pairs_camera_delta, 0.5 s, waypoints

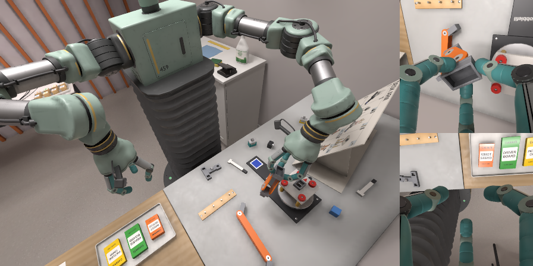R -176 126 502, 21 67 71, -98 12 17, 50, tips 0 -33 146, 29 16 147, -28 16 146. L 250 116 561, -25 73 63, 43 -50 75, 27, tips 0 20 145, 20 -12 146, -18 -11 146. Base. Camera 725, -14 -68 -72

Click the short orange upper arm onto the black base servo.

R: position x=-19 y=-2 z=-11 rotation rx=+0.8 ry=+0.4 rz=+5.5 grip=+1 thumb thumb_x=+0 thumb_y=+1 thumb_z=+0 index index_x=+0 index_y=+0 index_z=+0 middle middle_x=+0 middle_y=+0 middle_z=+0 | L: position x=+19 y=-10 z=-21 rotation rx=+11.1 ry=-35.6 rz=-42.4 grip=-14 thumb thumb_x=+0 thumb_y=-15 thumb_z=-7 index index_x=-25 index_y=+11 index_z=-14 middle middle_x=+26 middle_y=+11 middle_z=-15 | base forward=+0 left=+0 turn_left=+0.0
